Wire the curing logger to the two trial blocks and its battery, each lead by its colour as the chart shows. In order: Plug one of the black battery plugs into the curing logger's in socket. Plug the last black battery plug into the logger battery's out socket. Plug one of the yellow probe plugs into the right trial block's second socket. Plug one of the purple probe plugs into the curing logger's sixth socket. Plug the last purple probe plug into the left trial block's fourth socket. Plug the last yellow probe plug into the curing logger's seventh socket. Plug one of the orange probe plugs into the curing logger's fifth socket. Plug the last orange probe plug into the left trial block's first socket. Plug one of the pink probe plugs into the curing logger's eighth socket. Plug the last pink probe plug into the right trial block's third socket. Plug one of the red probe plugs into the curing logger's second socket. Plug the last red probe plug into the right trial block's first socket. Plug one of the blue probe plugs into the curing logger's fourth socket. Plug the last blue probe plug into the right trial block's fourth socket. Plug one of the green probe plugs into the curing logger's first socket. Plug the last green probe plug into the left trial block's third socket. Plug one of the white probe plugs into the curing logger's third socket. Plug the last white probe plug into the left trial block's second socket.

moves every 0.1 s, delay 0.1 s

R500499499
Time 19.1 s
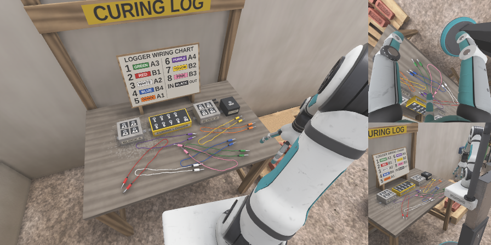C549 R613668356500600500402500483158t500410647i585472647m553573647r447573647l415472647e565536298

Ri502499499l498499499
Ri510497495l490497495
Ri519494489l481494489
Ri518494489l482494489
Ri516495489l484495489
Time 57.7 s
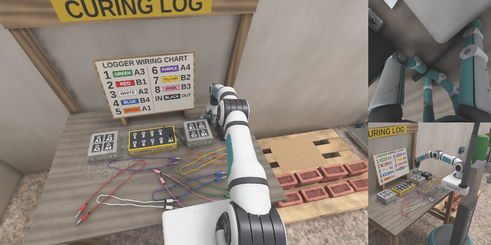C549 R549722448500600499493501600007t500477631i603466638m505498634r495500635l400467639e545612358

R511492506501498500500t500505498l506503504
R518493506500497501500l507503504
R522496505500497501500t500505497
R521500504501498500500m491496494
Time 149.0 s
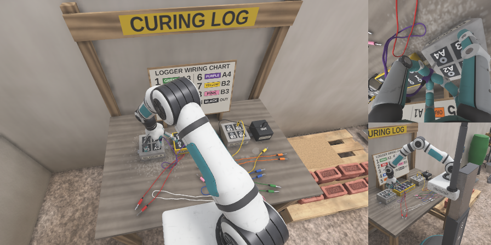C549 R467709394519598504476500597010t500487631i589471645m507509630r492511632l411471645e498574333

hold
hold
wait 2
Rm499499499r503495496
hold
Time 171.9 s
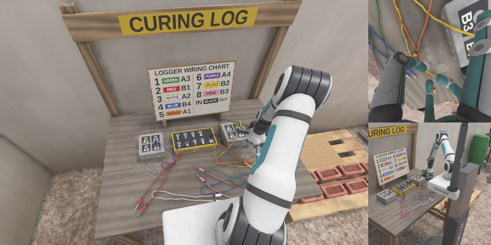C549 R598714388500600499596501529028t500478632i612463629m513518632r487518632l387463629e573568336

R524504506501537500500t500503498i495502504m497496498r503496498l503501503
R525504506500537500500t500500501i501500499m500500501r500500501l497499497
R526504506500537500500l498500498
R528505506500537499500i504499496
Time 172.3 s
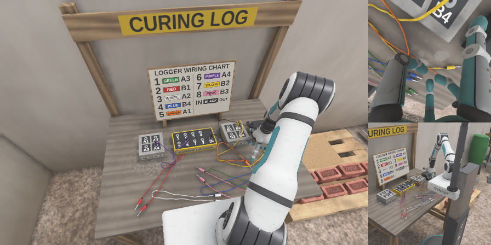C549 R609716391500600500597500474022t500481631i607465634m511515631r489515631l389464631e579573337

R530505508500536499500i504499496l498499498
R535506509501532500500l496499497
R536506509501526500500i504499496
R525504505500516499500l499500499
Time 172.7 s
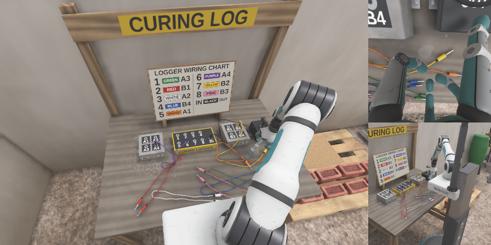C549 R623719395499600500570500428025t500479633i609465633m512516633r488517633l388464630e585581337

R509501502500506499500
hold
hold
hold
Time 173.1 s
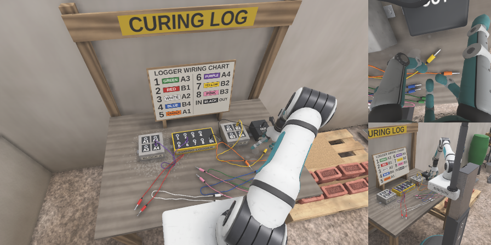C549 R629721397500600500558500419025t500479633i609465633m512516633r488517633l387464629e588585338

R500499499
R500501498t500499500m501501500r499501500
R501514497500502500500t500496500m503504500r497503500
R502528497500504500500r497503500
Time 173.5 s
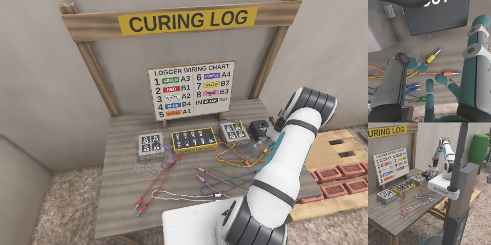C549 R629721397500600500559500419026t500479633i609465633m512517633r488517633l387464629e588586338

R502534497500504500500
R502532498501503500500i504498496
R501527498
R500522498
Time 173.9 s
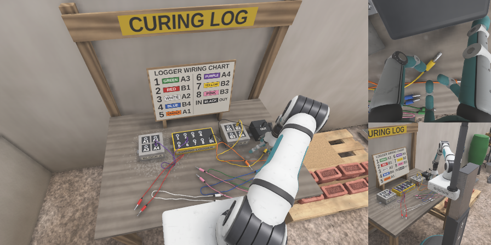C549 R630734396500600500554500416034t500475633i609465633m515520633r485520633l387464629e591596340

R499514498i504499496
R499508499i503499497
R499504499
R499502499
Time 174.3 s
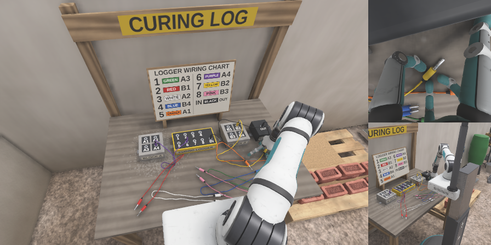C549 R631742395500600500554500416034t500475633i611464631m515520633r485520633l387464629e592602341

hold
Rt500502500i501499498m499498500r501499500
Rt500505500m497496500r503496500
Rt500505500
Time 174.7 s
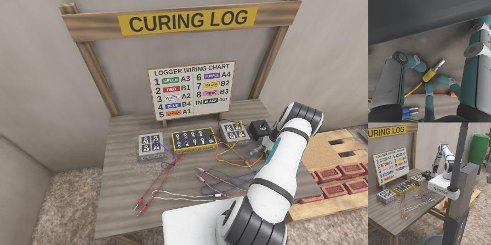C549 R631743396500600500554500416033t500476633i611464631m515520633r485520633l387464629e592603341

Rt500505500m497496500r503496500
Rt500505500m497496500r503496500
Rt500505500i504499496m497496500r503496500
Rt500505500m497496500r503496500
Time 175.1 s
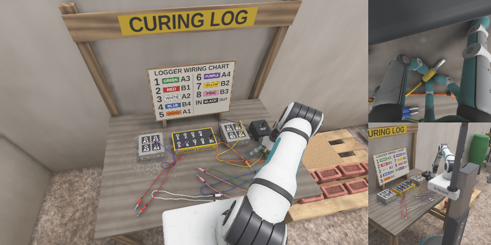C549 R631743396500600500554500416020t500483633i609464633m511515633r489515633l387464629e592603341

Rt500499500m497496500r500501500
Rm497496500
Rt500501499m500500499r501499499
Rt500506497i503499497m499499498r502496498l502500502
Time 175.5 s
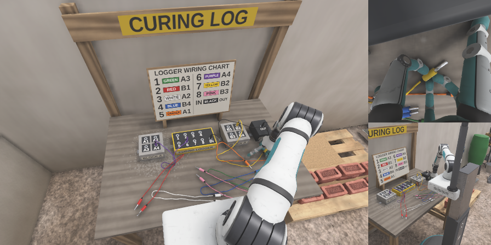C549 R631743396500600500554500416016t500483633i609464633m508511633r490514633l387464629e592603341

Rt500508496i500501500m498498497r504494497l506502505
Rt500508496i496502503m497496497r504494497
Rt500506496i494502505m498495497l506502505
Ri494502504r503495496l506502505
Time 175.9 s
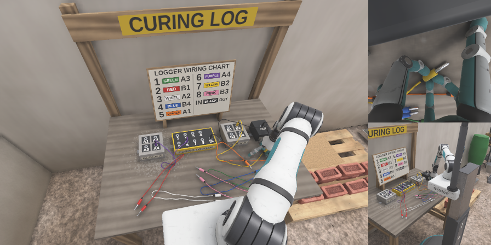C549 R631743396500600501554501416012t500487632i606466635m507512632r491513632l392465633e592603341

Rt500506496i495502504l506502505
Rl506502505
hold
Ri496501503l506502505
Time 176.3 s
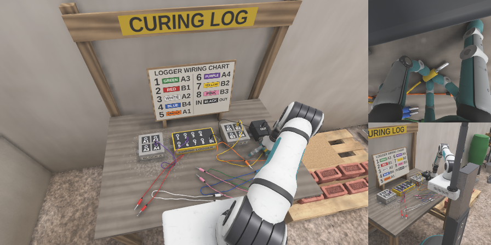C549 R631742396500600501554501416012t500487632i604467637m507511632r492512632l394466636e592602341

hold
hold
hold
R500502498
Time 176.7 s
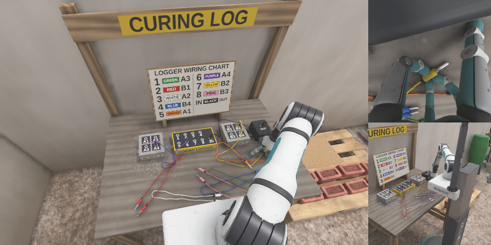C549 R631742396499600501554501416012t500487632i604467637m507511632r492512632l396466637e592602341

hold
hold
hold
hold
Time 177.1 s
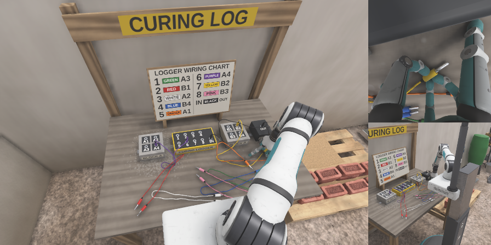C549 R631742396499600501554501416012t500487632i604466637m507511632r492512632l396466637e592602341

Rm499494497r502494496
hold
R500497494
R501488487
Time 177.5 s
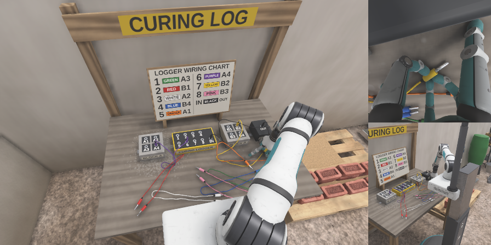C549 R631742396499600501554501416012t500486632i604466637m508511632r492512632l396466637e592602341

R503479476499499499500
R505473464499497499500
R506475454500490500500
R507483450500477500500
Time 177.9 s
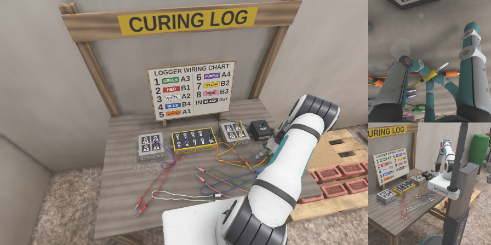C549 R632733384500600500557500418012t500486632i600467640m508511632r492512632l401468641e593591336

R507489451499468500500
R505492456499465500500
R503490463500464499500
R500483471500464497500
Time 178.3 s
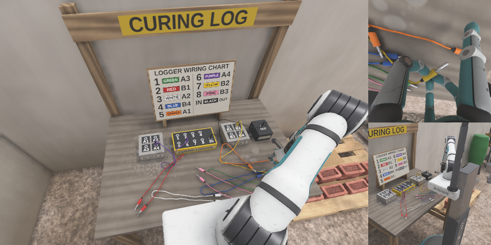C549 R635729364500600500588500453012t500486632i600467640m508511632r491512632l401468641e597580327

R497477485500464494500
R493475502499464493500
R490476514498465492500
R490478520498465492500
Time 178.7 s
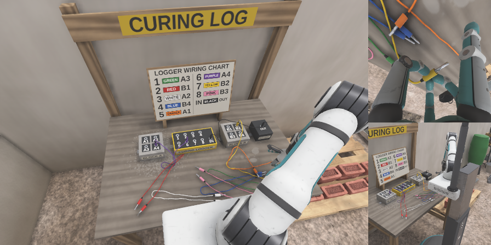C549 R634719361508600502599491506012t500486632i600467640m508511632r492512632l401468641e594570323

R490481523497465491500
R490484524496466491500m500494497r502494496
R490486525496467490500
R491489526495467489500
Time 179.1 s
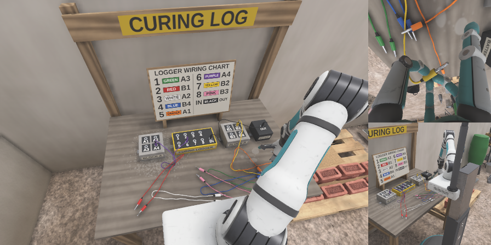C549 R630712371520598505581481555012t500486632i600467640m508511632r492512632l401468641e585564325

R490492528494467489500
R490496529493467488500
R490499530491468487500
R489500532490468487500
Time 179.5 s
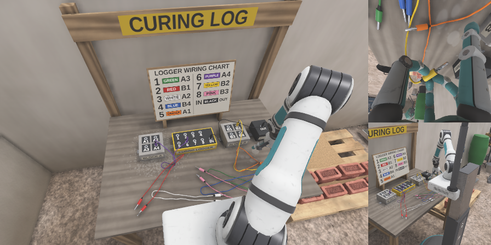C549 R626709384534594508540478589012t500486633i600467640m508511632r492512632l401468641e578564330

R489501536490468487500
R488503539489469487500
R487506540489473487500
R488510541491480490500
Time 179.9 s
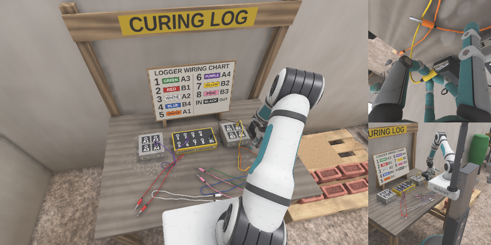C549 R622711400547588512491491599012t500486633i600467640m508511632r492512632l401468641e572570338

R490515536494487494500
R492518526
R494518515500499499500
R495517506
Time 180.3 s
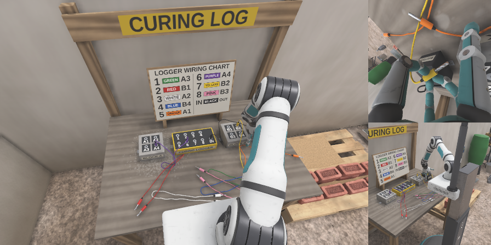C549 R618718414551585513475500597012t500486633i600467640m508511632r492512632l401468641e567582346

R495512500500500501500
R492503498500500503500t500507495m496496496r503495496
R491495496499500506500
R492491495498500510500
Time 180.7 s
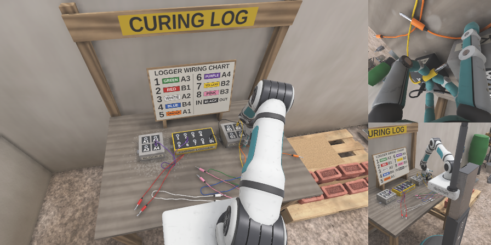C549 R616722415550586513475500597012t500486632i600467640m508511632r492512632l401468641e566586349

R493490496497500514500
R493491496496500516500
R493492497495500516500
R492493497495500516500
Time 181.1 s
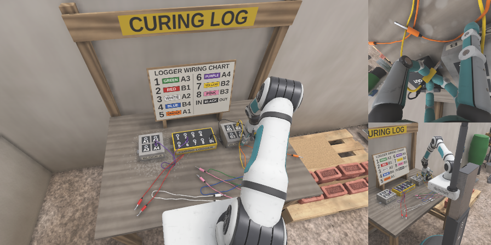C549 R612718414530595508475500597011t500487632i600467640m506512632r492512631l401468641e569582346

R492494497496500514500
R493495497498499512500
R495492498499499508500
R498484498499500504500
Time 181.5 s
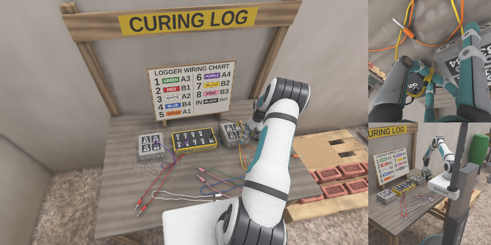C549 R608717412512599503474500597011t500487632i600467640m506511631r492511631l401468641e573582344

R499473499
R500463499500501500500
R491463498500501499500
R473470497500502499500
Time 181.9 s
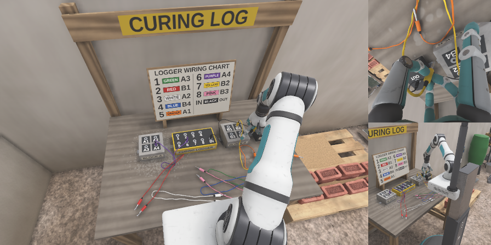C549 R608704412510599503475500597010t500487632i600467640m507511631r492511631l401468641e572575341

R456481495500502499500
R449491494500502498500
R447498494500502498500m497497498r504496498
R447499494500503499500
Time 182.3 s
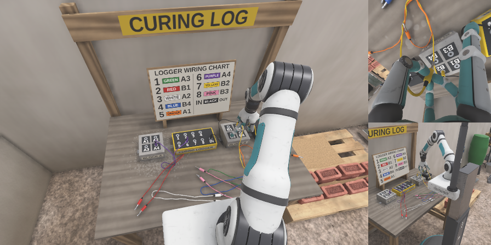C549 R589698411513599503478500598010t500487632i600467640m507511631r492511631l401468641e563565338

R447499493500503499500
R447499493500503499500
R447500493500503499500
R447499494500503499500
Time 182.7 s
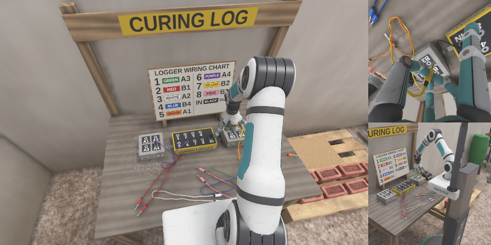C549 R569698409515599502482500598010t500487632i600467640m507511632r492512632l401468641e551561338

R447499494500502499500
R448499494500502499500m496497497r504496496
R448500494501503499500
R448500494
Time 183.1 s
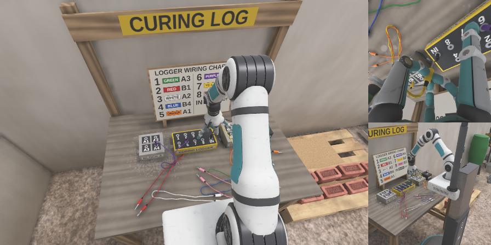C549 R543698407517598502487500599010t500487632i600467640m507511632r492512632l401468641e539560337

R454507494500502499500
R468522496
R482531497500501500500m495498497
R494530499
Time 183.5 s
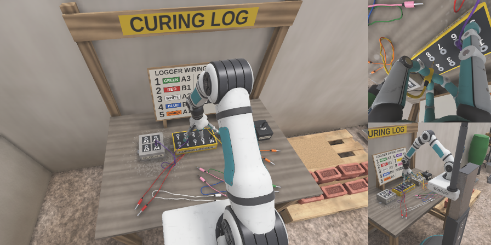C549 R526704405519598502489500599010t500487632i600467640m507511632r492512631l401468641e528563339

R500521499
R502511498m498495497r503495497
R501503499
hold
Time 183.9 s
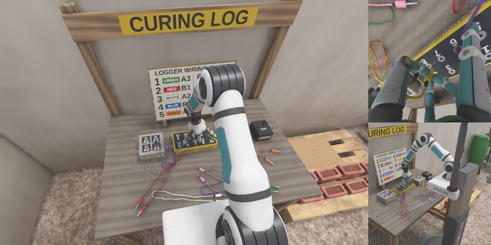C549 R524712404519598502490500599010t500487632i600467640m506511632r492512632l401468641e526569343

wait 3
R502499499
hold
R502499500
hold
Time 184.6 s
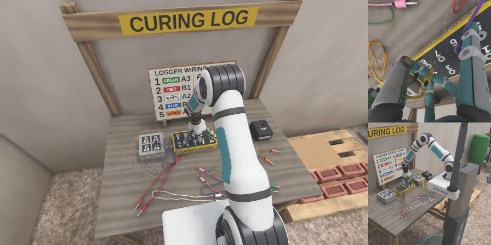C549 R525712405519598502490500599010t500487632i600467640m507511632r492512632l401468641e526570343

hold
hold
R493507504
R486515508
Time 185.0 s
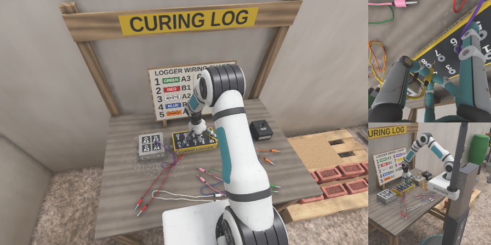C549 R524713405519598502490500599010t500487632i600467640m507511632r492512632l401468641e526570343

R490514507
R499508504
R504505502
R504504501
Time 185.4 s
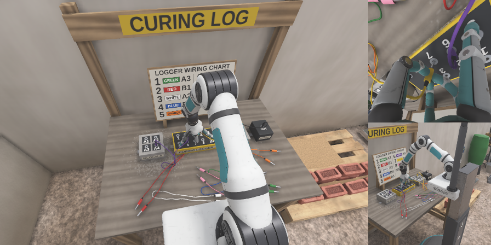C549 R521718408519598502490500599010t500487632i600467640m507511632r492512632l401468641e524576346

R501502500
R499501499500500501500
R497502498500500503500
R497503498500500504500
